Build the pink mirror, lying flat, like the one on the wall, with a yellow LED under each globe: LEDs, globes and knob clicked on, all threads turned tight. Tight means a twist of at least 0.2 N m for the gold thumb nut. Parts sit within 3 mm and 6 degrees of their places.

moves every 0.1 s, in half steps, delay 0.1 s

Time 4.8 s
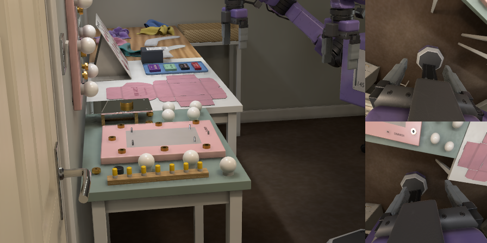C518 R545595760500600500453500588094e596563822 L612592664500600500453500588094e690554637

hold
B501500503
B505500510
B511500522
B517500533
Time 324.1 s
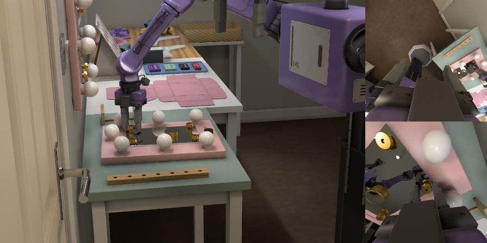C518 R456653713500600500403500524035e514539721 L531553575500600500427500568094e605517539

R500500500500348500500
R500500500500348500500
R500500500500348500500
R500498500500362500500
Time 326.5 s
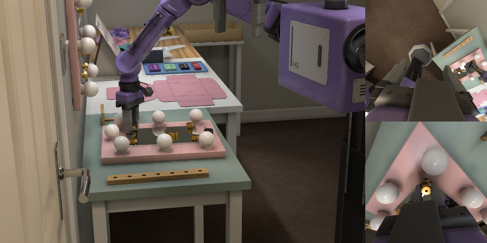C518 R455654713500600500569500573025e513538699 L531553575500600500427500568094e605517539

R504498499500654500500
R502498499500654500500
R502498499500654500500
R502498499500654500500
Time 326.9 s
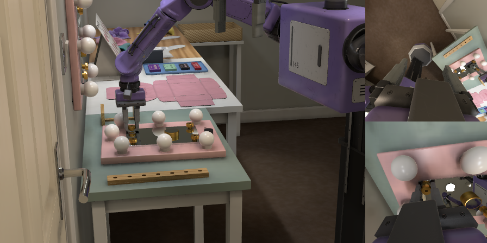C518 R456654713500600500600500508025e513540693 L531553575500600500427500568094e605517539

R502498499500654500500
R501498498500646500500
R501498498500608500500
hold
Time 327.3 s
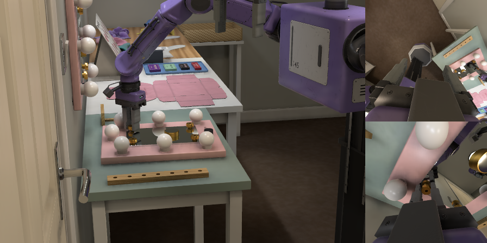C518 R456654713500600500567500426025e513543687 L531553575500600500427500568094e605517539

R500498500500526500500
hold
hold
hold
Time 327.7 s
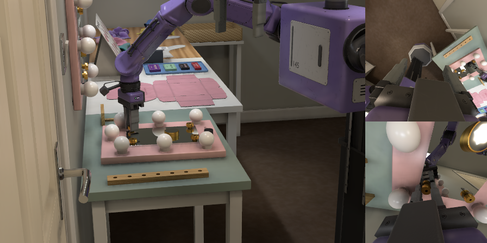C518 R456654713500600500552500415025e513543686 L531553575500600500427500568094e605517539

R500498500500454500510
R500498500500408500500e498492514
R500498500500368500500
R502500501500352500500
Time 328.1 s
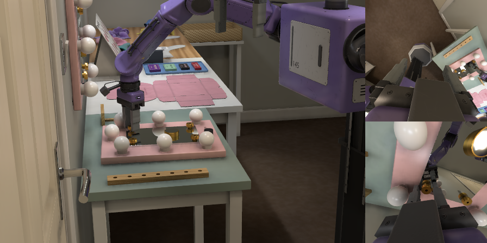C518 R456654713500600500573500432035e513542688 L531553575500600500427500568094e605516539

R500500500500348500500
R502500501501346498500
R500500500500346500500
R500498500500346500500
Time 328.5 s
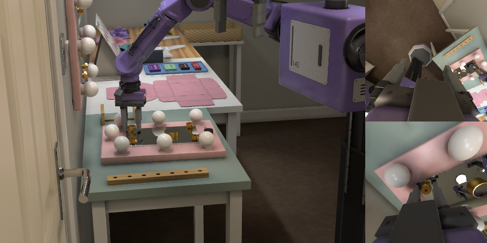C518 R456654713500600500600500507035e512539694 L531553575500600500427500568094e605516539

R500500500500346500500
R500500500500346500500
R500500500500346500500
R500500500500346500500
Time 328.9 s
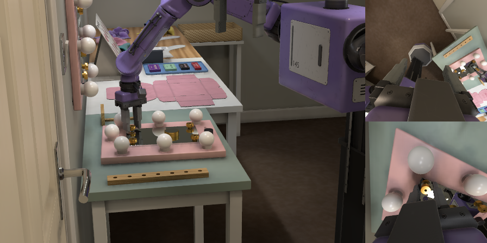C518 R456654713500600500569500572035e513538700 L531553575500600500427500568094e605516539

R500498500501346498500
R500498500501346498500
R498498499500348500500e502502546
R501500498500348500500
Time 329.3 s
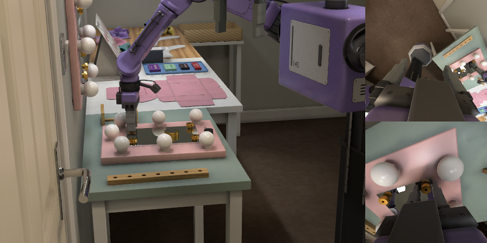C518 R456654713500600500483500598035e513537710 L531553575500600500427500568094e605516539

R501500498500346500500
R501500498500346500500
R500500500500346500500
R499500502500346500500
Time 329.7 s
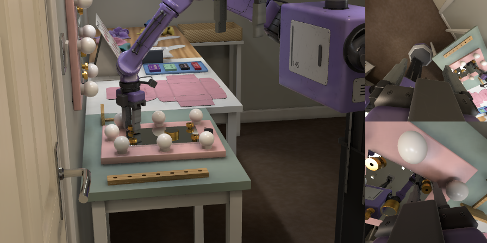C518 R456654713500600500421500562035e513537716 L531553575500600500427500568094e605516539

R499500502500346500500
R500500500500346500500
R500498500500348500500
R500500500500348500500
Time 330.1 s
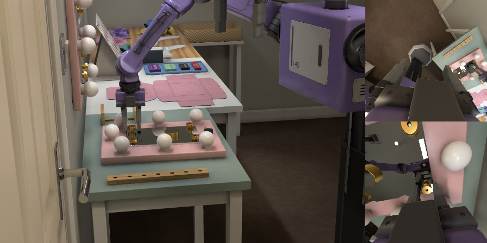C518 R456654713500600500404500473035e515541727 L531553575500600500427500568094e605516539

R500500500500348500500
R500500500500362500500
R500500500500438500500
R500498500500528500465
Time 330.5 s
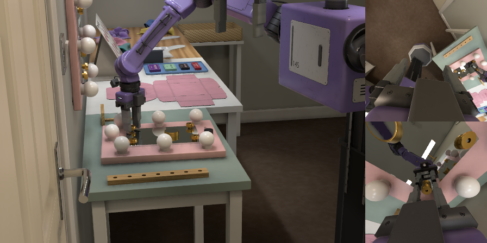C518 R456654713500600500445500416035e516544733 L531553575500600500427500568094e605516539

R500500500500602500500
R500498500500638500500
R499498502500652500500
R499498502500654500500
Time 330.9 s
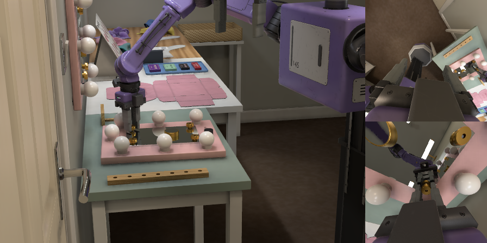C518 R456654713500600500418500443025e515541728 L531553575500600500427500568094e605516539

R501498502502654501500
R501498502502654501500
R501498502502654501500
R501498502502654501500
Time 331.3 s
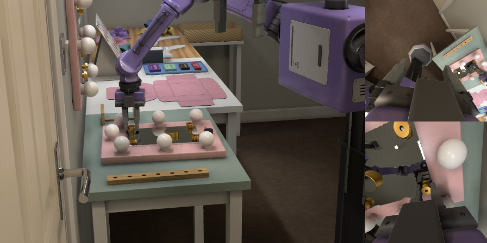C518 R456654713500600499403500524025e514538719 L531553575500600500427500568094e605516539

R501498502502654501500
R503498503501654498500
R504498501501654498500
R504498501501654498500
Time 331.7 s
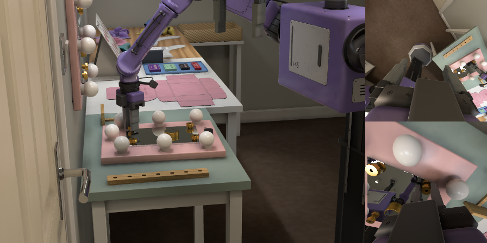C518 R456654713500600499452500588025e513537710 L531553575500600500427500568094e605516539

R504498501501654498500
R504498501500654500500
R504498501500654500500
R504498501500654500500
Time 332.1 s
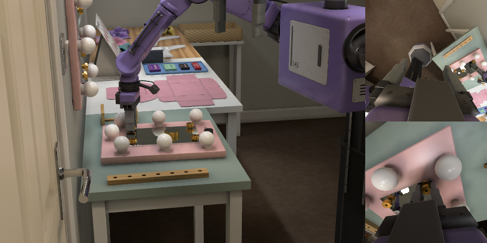C518 R456654713500600500533501594025e513538702 L531553575500600500427500568094e605516539

R504498501500654500500
R504498499500654500500
R504498499501654498500
R502498499501654498500
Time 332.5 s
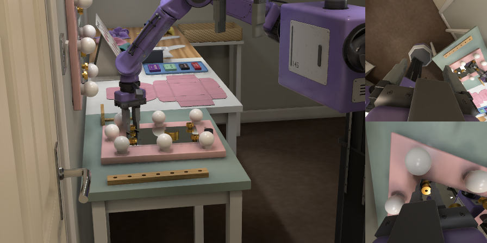C518 R456654713500600500588500548025e512539697 L531553575500600500427500568094e605516539

R502498499500654500500
R502498499500654500500
R502498499500654500500
R502498501500646500500
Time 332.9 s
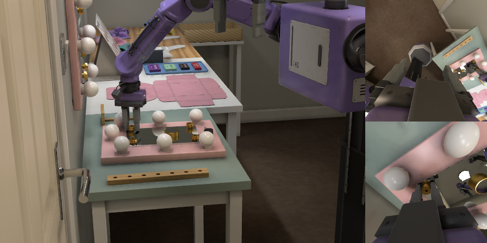C518 R456654713500600500594500467025e513541690 L531553575500600500427500568094e605516539

R502498501501608498500
hold
R500498500
R500498500500508500500
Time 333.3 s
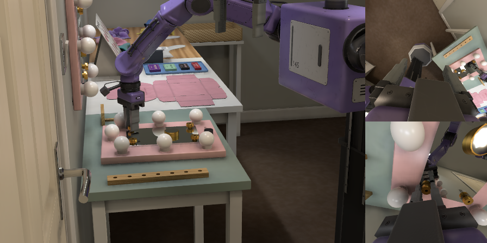C518 R456654713500600500554500416025e513543686 L531553575500600500427500568094e605516539

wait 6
R500496500
hold
hold
R500496500500454500510
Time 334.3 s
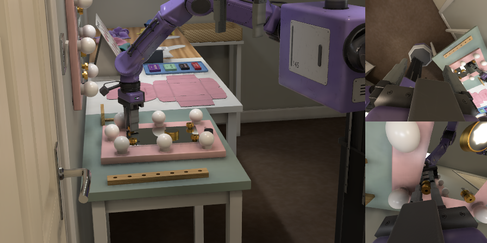C518 R456654713500600500552500415025e513543686 L531553575500600500427500568094e605516539

R500496500500408500500e500490515
R502498499500368500500
R502502499500352500500
R500500500500348500500
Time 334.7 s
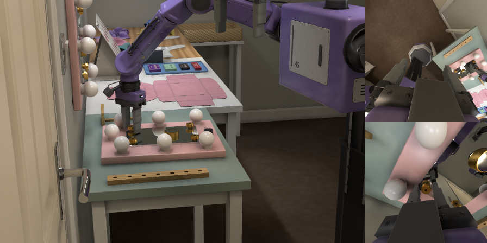C518 R456653713500600500590500456035e513541689 L531553575500600500427500568094e605516539

R500500500500346500500
R500500500500346500500
R500500500500346500500
R500500500500346500500e500490539
